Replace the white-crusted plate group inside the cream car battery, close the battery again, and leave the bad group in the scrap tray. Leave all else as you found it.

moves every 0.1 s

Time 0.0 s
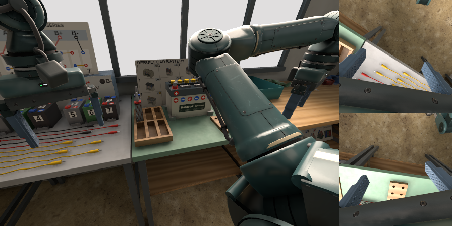C531 R594550340500600500420500441110e519508332 L443545309500600500420500440110e403502246 E464531

hold
R500498500 L500498500
R500494500e500494500 L500494500e500494500
R500488500e500487500 L500488500e500487500
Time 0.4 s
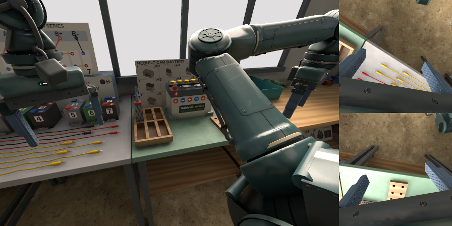C531 R594549340500600500420500441110e519508332 L443544309500600500420500440110e403503246 E464531

R500483500e500482500 L500483500e500482500
R500478500e500480500 L500478500e500480500
R500473500e501477499 L500473500e501477500
R500476500e500478499 L500476500e501478500
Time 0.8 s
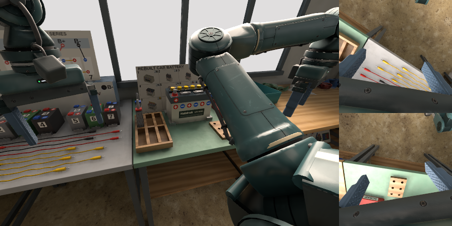C531 R594548340500600500420500441110e520508332 L443543309500600500420500440110e403503246 E464531

R500479500e500479500 L500479500e500479500
R500481500e500480500 L500481500e500479500
R500480500e500480500 L500480500e500480500
R500479500e500480500 L500479500e500480500
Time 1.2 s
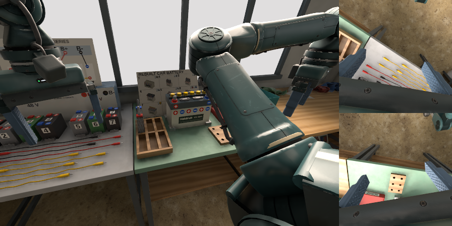C531 R594548340500600500420500441110e520508332 L443543309500600500420500440110e403502246 E464531

R500480500e500479500 L500480500e500480500
R500481500e500480500 L500481500e500480500
R500480500e500480500 L500480500e500480500
R500480500e500480500 L500480500e500480500
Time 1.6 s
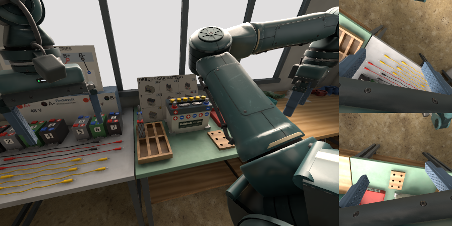C531 R594548340500600500420500441110e520508332 L443543309500600500420500440110e403502246 E464531

R500481500e500480500 L500480500e500480500
R500481500e500480500 L500481500e500480500
R500480500e500480500 L500480500e500480500
R500479500e500480500 L500480500e500480500
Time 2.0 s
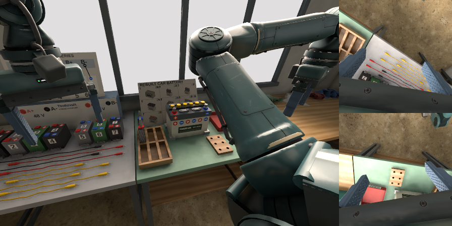C531 R594548340500600500420500441110e520508332 L443543309500600500420500440110e403502246 E464531

R500481500e500481501 L500481500e500481500
R500486500e499483501 L500486500e499482500
R500491500e499487501 L500491500e498487500
hold
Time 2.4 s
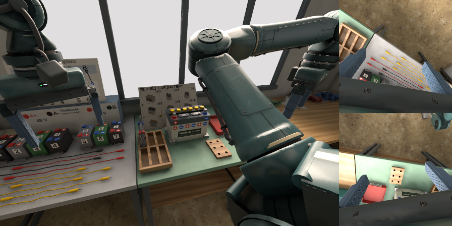C531 R594550340500600500419500441110e519508332 L443545309500600500420500440110e403502246 E464531

hold
hold
hold
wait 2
B501498499
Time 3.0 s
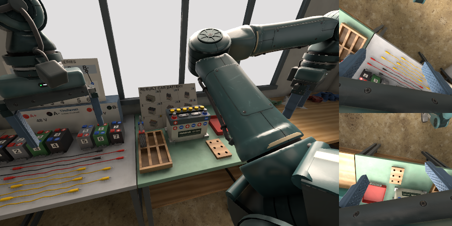C531 R594550340500600500420500441110e519508332 L443545309500600500420500440110e403502246 E464531

B504494496
B506490494
B508487492
B510483489
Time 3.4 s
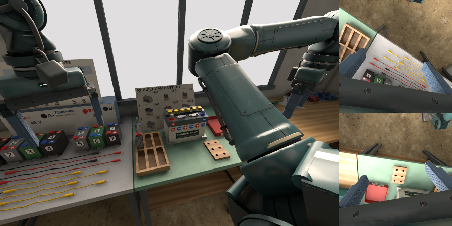C531 R594550340500600500420500441110e519508332 L443545309500600500420500440110e403502246 E464531

B512480487
B513477486
B515474484
B517471482
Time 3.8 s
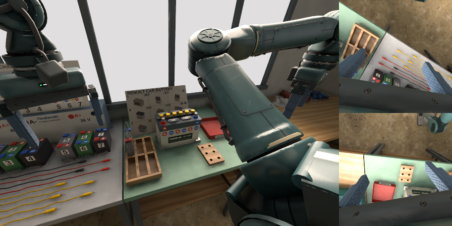C530 R594550340500600500420500441110e519508333 L443545309500600501420500440110e403502247 E464531

B518469480
B519467479
B520466478
B521464477
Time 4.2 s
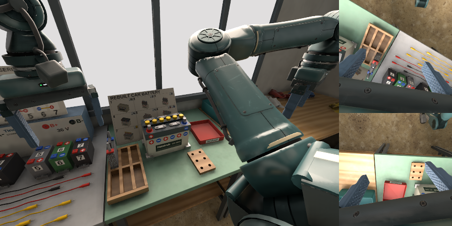C531 R594550340500600500420500441110e519508332 L443545309500600500420500440110e403502246 E464531

B522462476
B523461476
B523461476
B522461476
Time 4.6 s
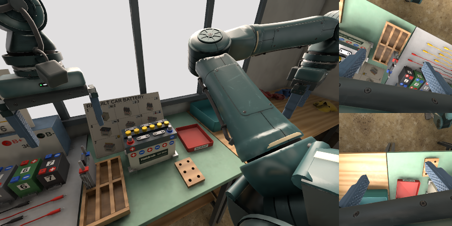C531 R594550340500600500420500441110e519508332 L443545309500600500420500440110e403502246 E464531

B522461476
B522462476
B522463476
B521464477
